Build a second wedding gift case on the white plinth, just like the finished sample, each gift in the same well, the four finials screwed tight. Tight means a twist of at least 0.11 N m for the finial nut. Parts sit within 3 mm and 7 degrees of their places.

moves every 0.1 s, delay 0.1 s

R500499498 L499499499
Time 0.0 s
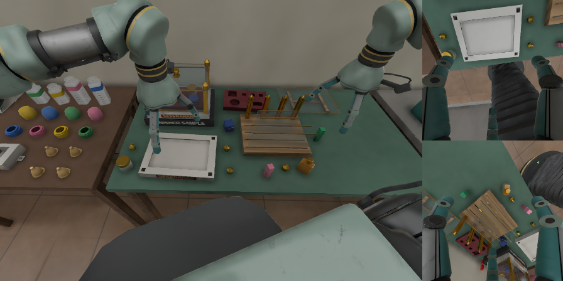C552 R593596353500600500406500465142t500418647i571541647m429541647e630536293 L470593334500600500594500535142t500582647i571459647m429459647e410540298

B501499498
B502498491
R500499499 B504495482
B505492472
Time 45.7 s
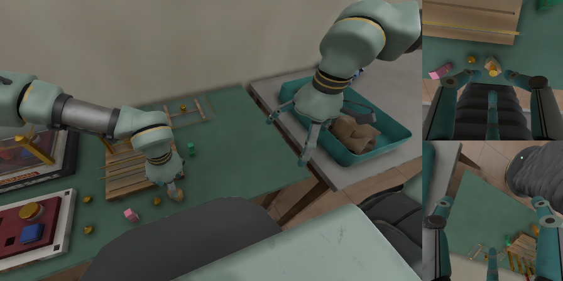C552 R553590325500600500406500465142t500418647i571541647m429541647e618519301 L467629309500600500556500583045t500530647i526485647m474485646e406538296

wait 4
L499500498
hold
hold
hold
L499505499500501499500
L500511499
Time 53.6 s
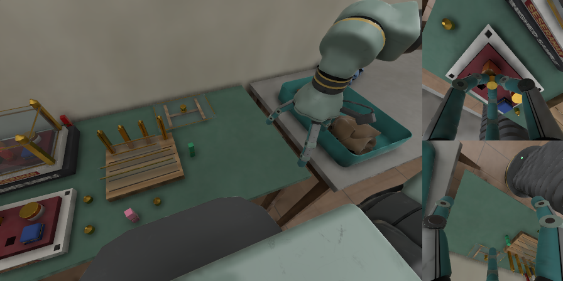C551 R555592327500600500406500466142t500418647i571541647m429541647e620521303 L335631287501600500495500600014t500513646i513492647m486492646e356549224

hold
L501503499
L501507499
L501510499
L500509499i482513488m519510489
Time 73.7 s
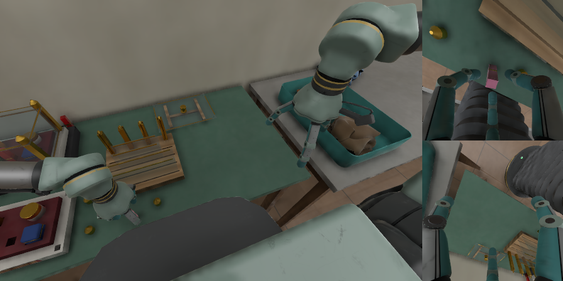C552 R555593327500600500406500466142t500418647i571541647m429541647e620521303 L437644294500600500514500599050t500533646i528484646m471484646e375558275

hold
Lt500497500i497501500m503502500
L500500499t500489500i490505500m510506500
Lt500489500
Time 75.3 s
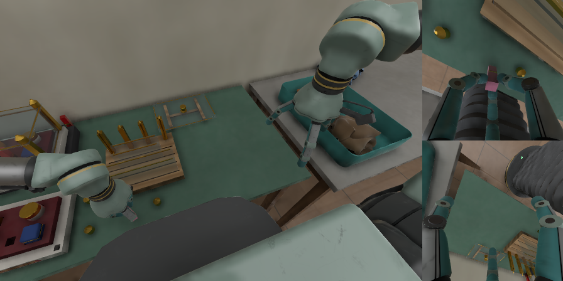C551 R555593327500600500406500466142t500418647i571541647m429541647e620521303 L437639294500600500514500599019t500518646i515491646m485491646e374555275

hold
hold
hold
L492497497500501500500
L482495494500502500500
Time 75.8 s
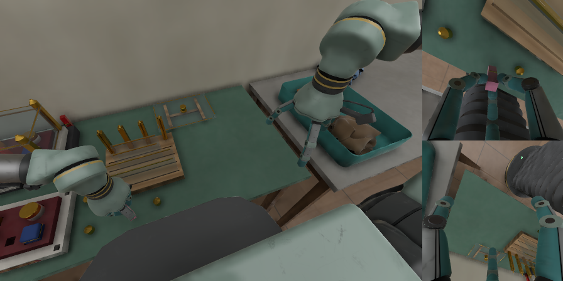C552 R553590325500600500406500465142t500418647i571541647m429541647e618519301 L435635291500600500513500599019t500518646i515491646m485491646e373551271

L463490489500503500500
L446485485500505500500
L430481481500507500500
L420478479501508500500
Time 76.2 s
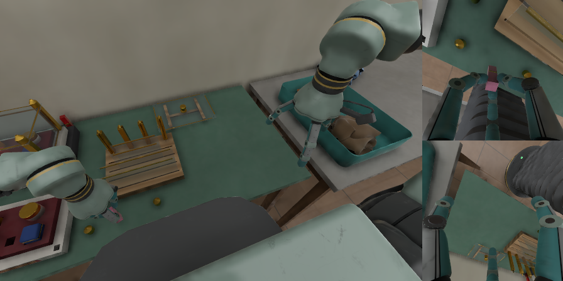C552 R553590325500600500406500465142t500418647i571541647m429541647e618519301 L424632288500600500517500599019t500518646i515491646m485491646e367548262

L414477478501508500500
L413476478501508500500
L412476477500509500500
L412476477500509500500i490508494m510507494e492508419
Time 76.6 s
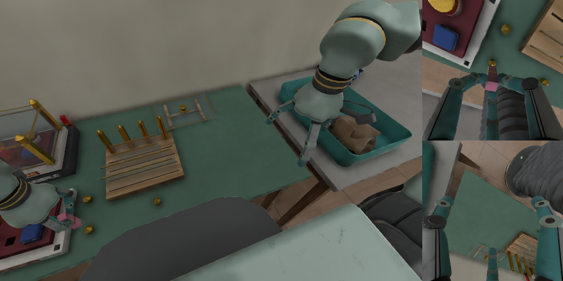C551 R555592327500600500406500466142t500418647i571541647m429541647e620521303 L399627285501600501526499597019t500518646i515491646m485492646e357544237

L412477477500509500500e497512428
L412477476500509500500e501513440
L411476476500509500500
L412477477500509500500
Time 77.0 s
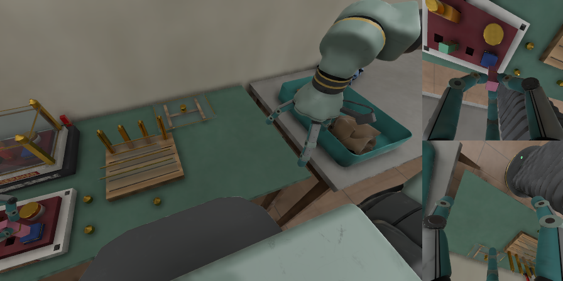C552 R553590325500600500406500465142t500418647i571541647m429541647e618519301 L370618275501600501534499594019t500518646i515491645m485492645e355545209

L416482478500509501500
L423490480500508501500
L440502484500507501500
L457515488
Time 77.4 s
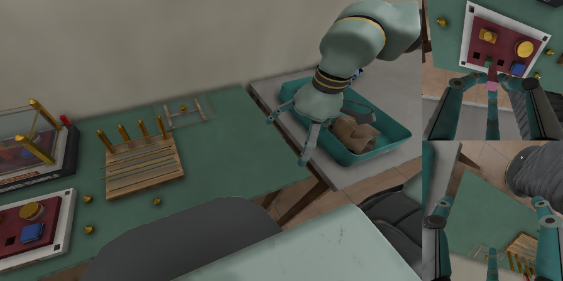C552 R553590325500600500406500465142t500418647i571541647m429541647e618519301 L344613268502600502543498590019t500518646i515491645m485492645e356547199

L472530492500503501500
L481540495
L489540497500501501500
L494532498500501501500
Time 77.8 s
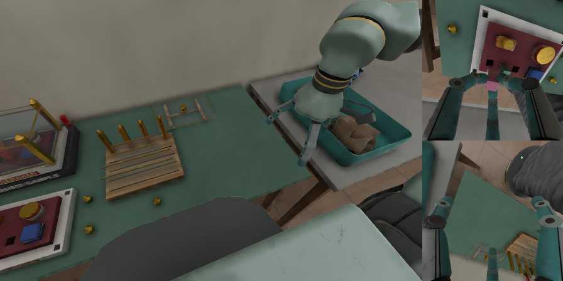C552 R554590325500600500406500465142t500418647i571541647m429541647e618519301 L335622266502600501546498589019t500518646i515491645m485492645e356549199

L498519499t500490495i491509494m509507495
L500509499
hold
hold
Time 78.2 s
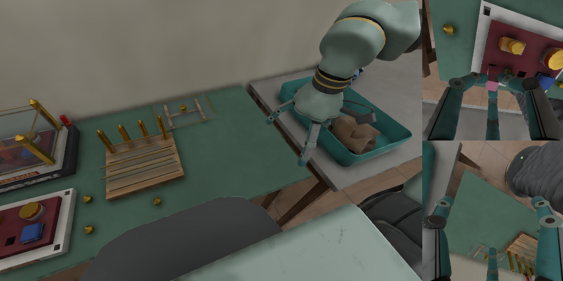C552 R554590325500600500406500465142t500418647i571541647m429541647e618519301 L334628265501600501546498589019t500518646i515492645m485492645e355550201

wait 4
L501499499
hold
hold
L501501499501499500500
L502503499
L502505499
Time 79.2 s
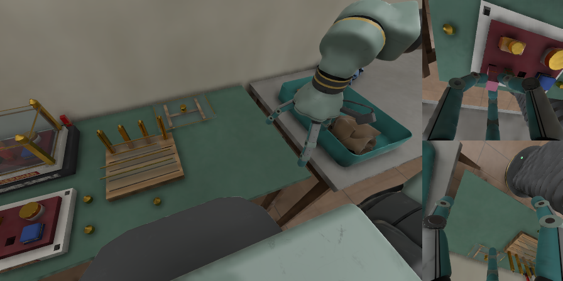C552 R554590325500600500406500465142t500418647i571541647m429541647e618519301 L334629265501600502546498589019t500518646i515492645m485492645e355550201

L501505499
L501505499501500500500
L501504499
Lt500489495i491509495m508506496
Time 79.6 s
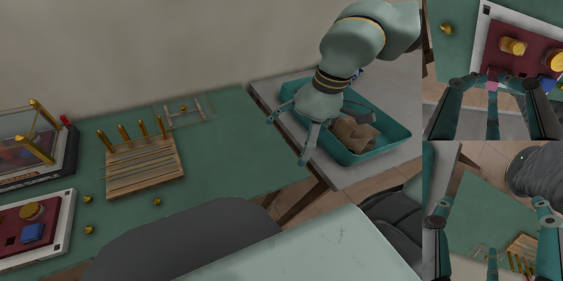C552 R554590325500600500406500465142t500418647i571541647m429541647e618519301 L334631265501600502545497589019t500518646i515492645m485492645e355550201

hold
hold
hold
L500504499
L500508499
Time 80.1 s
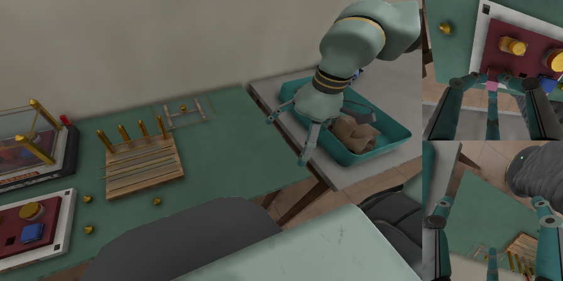C552 R554590325500600500406500465142t500418647i571541647m429541647e618519301 L334631265501600503545497589019t500518646i515492646m485492645e355551201

L500510499
L501510499
hold
Lt500491496i493507496m506505497
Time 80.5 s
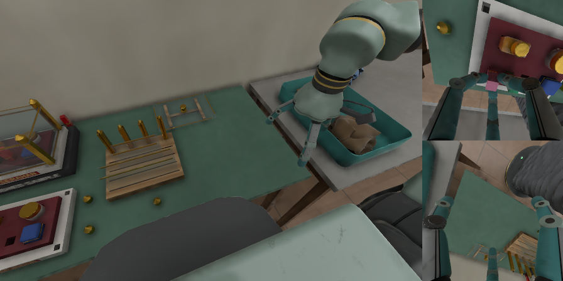C552 R553590325500600500406500465142t500418647i571541647m429541647e618519301 L334634265501600503546497589019t500518646i515492646m485492645e355551202

Lt500497499i498503499m502502499
Lt500501500i501500500m499500500
Lt500502500i502499500m498499500
Lt500503500i503498500m497498500
